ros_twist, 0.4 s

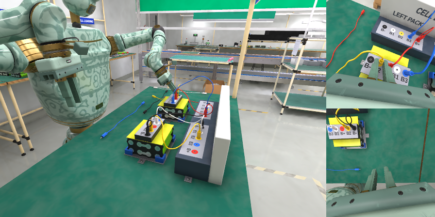R 370 -348 249, 15 3 -99, 19 -98 0, 21. L 530 186 128, 62 11 -78, 17 -99 0, 13. Base. Camera 752 -695 431, -29 86 -41, 95 32 1

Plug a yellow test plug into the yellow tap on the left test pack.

right_twist: {linear: {x: 0.000, y: 0.000, z: 0.000}, angular: {x: 0.00, y: 0.00, z: 0.00}}
right_gripper: {position: 0.021}
left_twist: {linear: {x: 0.001, y: 0.000, z: -0.034}, angular: {x: 0.00, y: 0.00, z: 0.00}}
left_gripper: {position: 0.000}
cmd_vel: {linear: {x: 0.000, y: 0.000}, angular: {z: 0.000}}
